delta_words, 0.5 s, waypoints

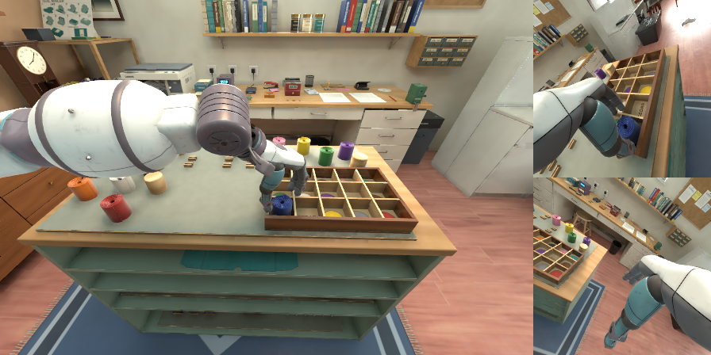R 579 94 209, 0 100 0, 7 0 100, 119, tips 21 -14 152, 30 130 154, 6 130 155. L 42 337 362, 2 100 2, -77 3 -64, 73, tips 21 -9 153, 30 -102 155, 6 -102 155. Base. Head 4 38. Camera 430, 0 61 79, 100 0 0

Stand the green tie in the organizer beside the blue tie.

R right 0t500500500i500500500 L right 109 up 24 away 161 ccw 3 close 4t500496501i500500500m500500500 B500500500 E499500
